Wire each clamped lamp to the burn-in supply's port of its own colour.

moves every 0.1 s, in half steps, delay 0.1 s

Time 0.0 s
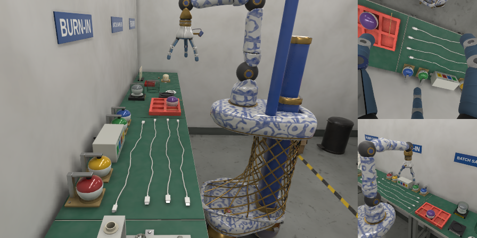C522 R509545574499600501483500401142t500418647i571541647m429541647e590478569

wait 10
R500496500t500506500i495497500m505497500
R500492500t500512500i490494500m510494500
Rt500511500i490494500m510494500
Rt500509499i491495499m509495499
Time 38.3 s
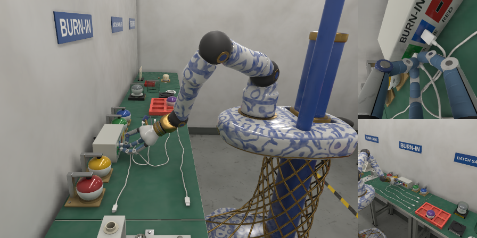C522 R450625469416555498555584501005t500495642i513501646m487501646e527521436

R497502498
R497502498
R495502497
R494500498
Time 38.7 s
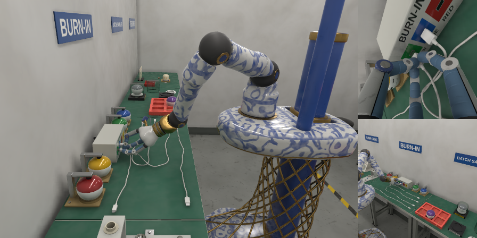C522 R450625469416555499555584501005t500495642i513501646m487501646e527522436

R493500500
R493500500
R491500499
hold
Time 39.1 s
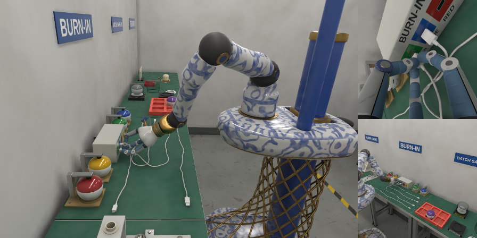C522 R449625469416555499555584501005t500495642i513501646m487501646e527522436

R493498500
hold
hold
hold
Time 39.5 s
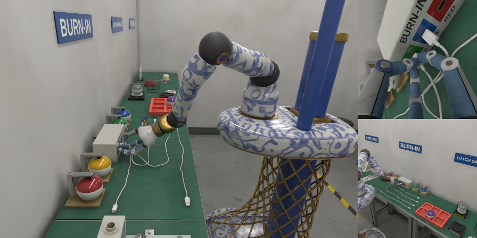C522 R449625469416555499555584501005t500495642i513501646m487501646e527522436

R493500500t500502499i480495490m520495490
R490500500t500504498i479494488m521494488
R488500499i478494488
R488498499m522494488
R488498499
R487500501
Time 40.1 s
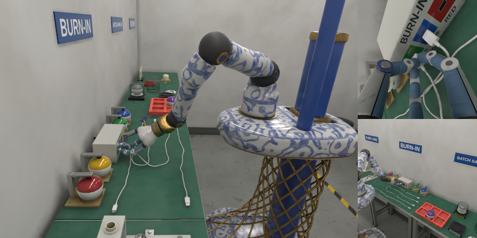C522 R449625469416555499555584501004t500496641i513501645m487501646e527522437

hold
R488500499t500502499
hold
hold
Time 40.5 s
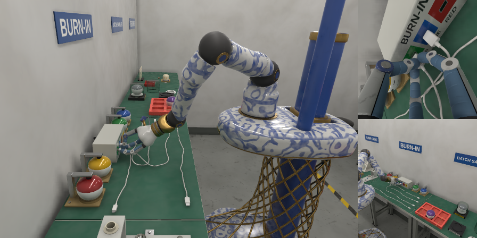C522 R448625469416555499555584501004t500497641i513501646m487501646e527522437

R493500500t500503499
R494500501i478493488
R497500501t500503498m523494487
Rt500502498i483494491m517494491
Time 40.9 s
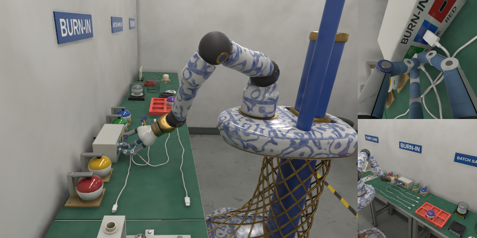C522 R448625469416555499555584501004t500496642i513501646m487501646e527522437

R497500501t500501499i494498497m506498497
Rt500499500i500501500m500501500
Ri501501500m499501500
Rt500498500i501501500m499501500
Rt500497501i501501500m498501500
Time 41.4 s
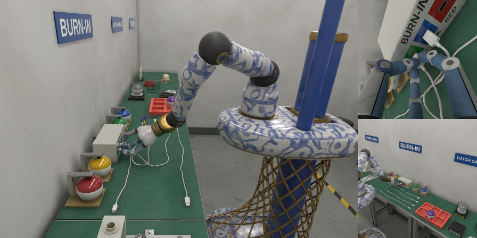C522 R448625469416555498555584501007t500496641i515502646m485502646e527522436

Rt500496501i503502500m497502500
Rm497502500
Rt500497501i502502500m498502500
Rt500494502i500504500m500504500
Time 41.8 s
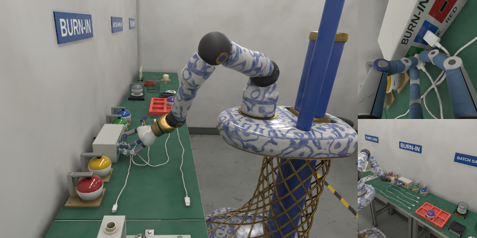C522 R448625469416555498555584501013t500492642i517503646m483503646e527522437

Rt500492503i499504500m501504500
R504500501501500503500t500493503i499504500m501504500
R507500500500498507500t500495502i499503500
R512502501499498512500i500503501
